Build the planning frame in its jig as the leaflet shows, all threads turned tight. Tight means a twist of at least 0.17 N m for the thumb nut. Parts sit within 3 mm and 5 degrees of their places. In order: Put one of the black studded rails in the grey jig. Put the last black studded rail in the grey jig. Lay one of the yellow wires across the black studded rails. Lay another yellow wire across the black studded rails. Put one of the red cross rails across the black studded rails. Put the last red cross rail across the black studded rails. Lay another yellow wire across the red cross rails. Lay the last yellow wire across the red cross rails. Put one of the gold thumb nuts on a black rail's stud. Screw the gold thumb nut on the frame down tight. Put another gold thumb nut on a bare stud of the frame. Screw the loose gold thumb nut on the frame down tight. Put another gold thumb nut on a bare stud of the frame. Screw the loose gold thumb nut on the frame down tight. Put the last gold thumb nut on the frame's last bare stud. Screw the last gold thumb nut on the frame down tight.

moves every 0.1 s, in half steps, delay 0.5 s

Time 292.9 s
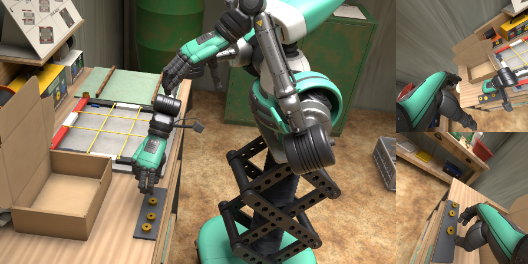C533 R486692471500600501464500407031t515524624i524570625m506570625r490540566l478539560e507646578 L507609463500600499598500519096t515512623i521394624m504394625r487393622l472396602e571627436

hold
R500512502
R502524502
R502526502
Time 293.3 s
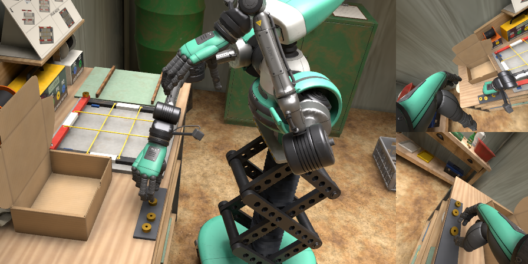C533 R486696471500600500465500406031t515524624i524570625m506570625r490540566l478539560e507649578 L507609463500600499598500519096t515512623i521394624m504394625r487393622l472396602e571627436

R502520500
R500516500
R500514500
hold
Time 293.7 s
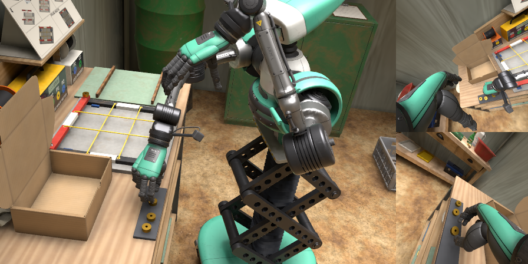C533 R486698471500600500465500406031t515524624i524570625m506570625r490540566l478539560e507649578 L507609463500600499598500519096t515512623i521394624m504394625r487393622l472396602e571627436

hold
R500500500
hold
Rt500502500i500498500m500497500
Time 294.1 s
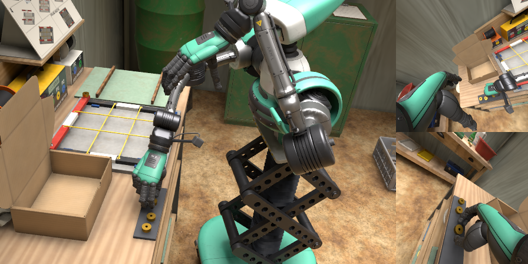C533 R487702471500600500465500406031t515524624i524570625m506570625r490540566l478539560e507652578 L507609463500600499598500519096t515512623i521394624m504394625r487393622l472396602e571627436

Rt500508500i500492500m500491500
Rt500504500i500496500m500497500
Rt501506499m500498499r500500499l501500499
Rt501510498i499496499m500496498r500500497l501500497
Rt501513497i499494499m500493498
Rt501511497i499494498r500500497l501500497
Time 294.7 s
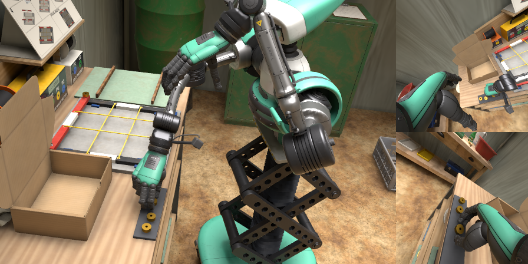C533 R487703471500600500465500406029t515525624i524569625m506568626r490540566l478539560e507652578 L507609463500600499598500519096t515512623i521394624m504394625r487393622l472396602e571627436

Rt501511497i499494498m500493498r500500497l501501497
hold
Rr500500497l500500498
Rr500500497l500500498
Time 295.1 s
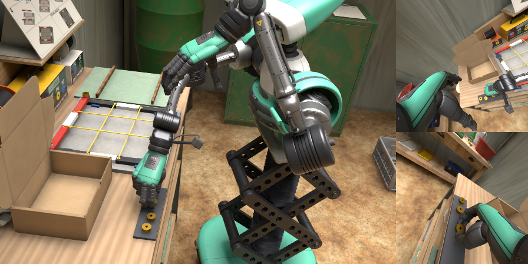C533 R487703471500600500465500406018t515531624i524565625m506564625r490540564l479539558e507652578 L507609463500600499598500519096t515512623i521394624m504394625r487393622l472396602e571627436

R502494500
R500472500
R498446502r500501499l500501499
R497430512500504500500
R496426528500508500500e482460529
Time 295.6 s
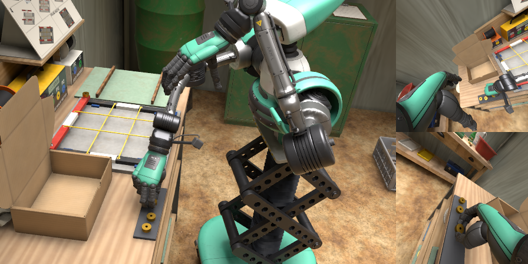C533 R487703471500600500465500406017t515532624i524564625m506563625r490540560l479540554e507652578 L507609463500600499598500519096t515512623i521394624m504394625r487393622l472396602e571627436

R496438556500514500500r499501499l500501499e470462556
R496456581500520500500e466462579
R493470595500522500500e468468589
R491478597502524498500t500512497r500501499e476476588
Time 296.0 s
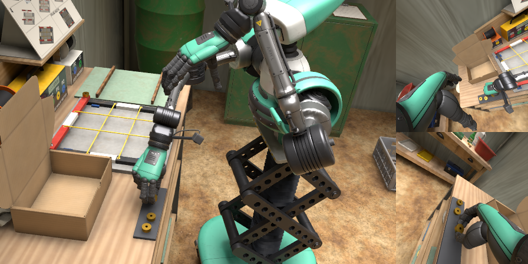C533 R486697471500600500465499406017t515531624i524564625m506563625r491540558l479540552e507650578 L507609463500600499598500519096t515512623i521394624m504394625r487393622l472396602e571627436

R491492597502524498500e482490586
R491504591502520500500e490498579
R493520575502514500500e495506567
R498534554502510498500e498512548
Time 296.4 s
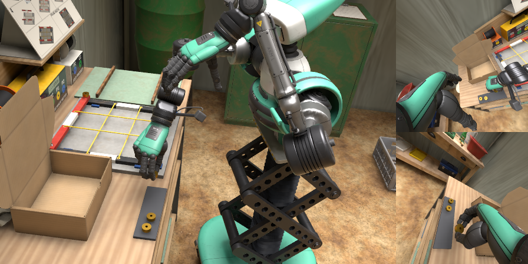C533 R486685482499600499456499410017t515531624i524564625m506563625r490541557l478541551e501642590 L507609463500600499598500519096t515512623i521394624m504394625r487393622l472396602e571627436

R501542538
R500540524
R501526512
hold
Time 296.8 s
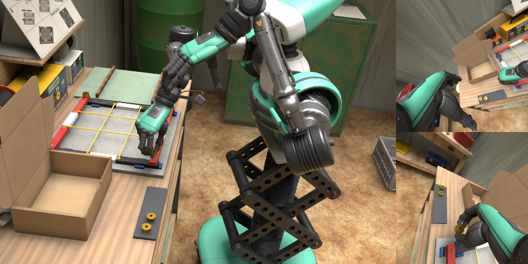C533 R483682502499600499441499419017t515532624i524564625m506563625r490542556l478541551e497639609 L507609463500600499598500519096t515512623i521394624m504394625r487393622l472396602e571627436

hold
hold
hold
hold
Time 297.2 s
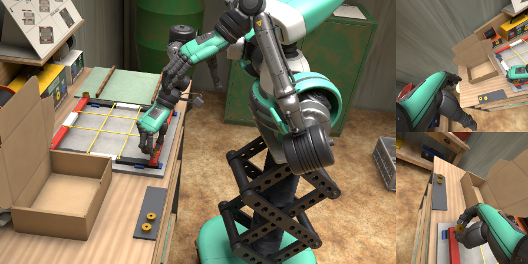C533 R483690511499600500438500422017t515532624i524564625m506564625r490542556l478541551e497642617 L507609463500600499598500519096t515512623i521394624m504394625r487393622l472396602e571627436

R502500502
R502502502
R502504502
R500504500
R500504500
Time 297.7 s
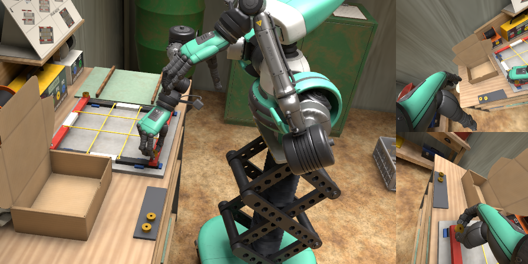C533 R483691512500600500438500422017t515532624i524564625m506564625r490542556l478541551e497643617 L507609463500600499598500519096t515512623i521394624m504394625r487393622l472396602e571627436

R500504500
R502504500
R502504500
R502504500
